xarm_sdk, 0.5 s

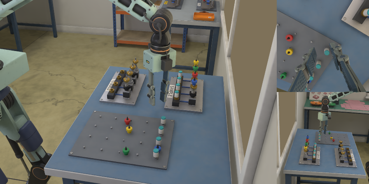R 637 159 96, 0 -1 -100, 63 77 -1, 37. Base. Camera 863 -750 673, -27 82 -51, 95 31 0
arm.set_servo_cartesian([636.6, 159.3, 96.1, -179.6, 0.0, 140.8])
arm.set_gripper_position(225)
base.move(0.0, 0.0, 0.0)

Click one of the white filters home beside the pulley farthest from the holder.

arm.set_servo_cartesian([664.7, 140.4, 60.4, -179.7, 0.4, 185.9])
base.move(-0.2, 0.0, 0.0)
